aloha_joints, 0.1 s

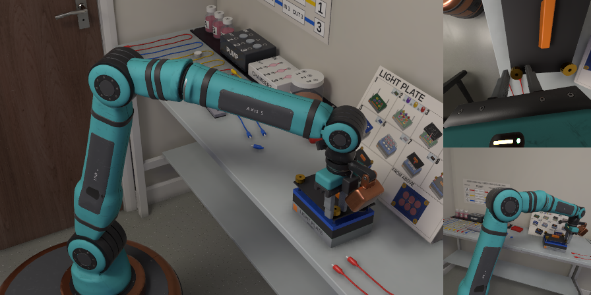R joints 43 9 89 0 82 33, 566 -471 112, 0 0 -100, 97 25 0, 33. Base. Camera -118 -1504 1110, 30 77 -56, 93 -37 -2
[0.751, 0.159, 1.550, 0.001, 1.434, 0.569, 0.30, 0.000, 0.000, 0.000]

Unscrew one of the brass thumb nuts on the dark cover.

[0.751, 0.157, 1.552, 0.001, 1.430, 1.119, 0.30, 0.000, 0.000, 0.000]
